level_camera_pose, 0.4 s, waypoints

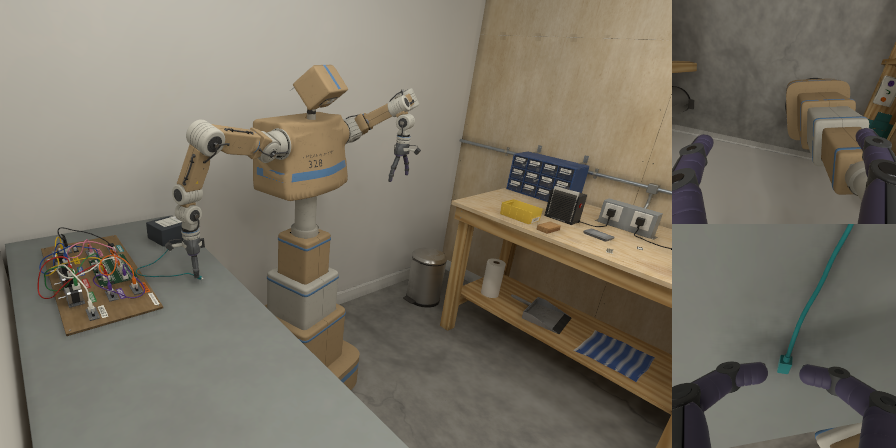R -454 788 1369, 4 100 4, -36 -2 93, 25, tips 0 -21 130, 0 20 131. L 312 520 1864, 0 100 0, -60 0 -80, 126, tips 0 75 146, 0 -74 147. Base. Camera 814, 2 38 92, 100 -6 0
R387697592504600504464498593025t500500500i500500500 L578630716500600500440500420126t500500500i500500500 B500500500

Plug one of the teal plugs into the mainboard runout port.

R387697593488599498479500598025 B500500501
